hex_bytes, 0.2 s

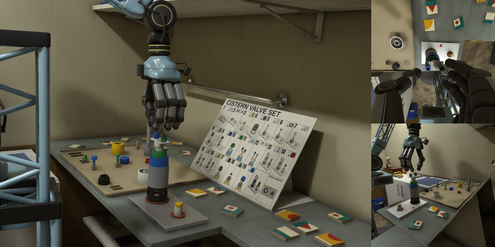R -60 204 1066, 5 100 -8, 53 -10 -84, 65, tips 0 -41 175, 30 36 178, 0 48 178, -30 36 178. Base. Camera 447, 1 19 98, 100 -6 0

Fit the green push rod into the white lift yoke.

81D6E77AA80F7707C5B578008448018007BE8018007A28008007BD801800800800
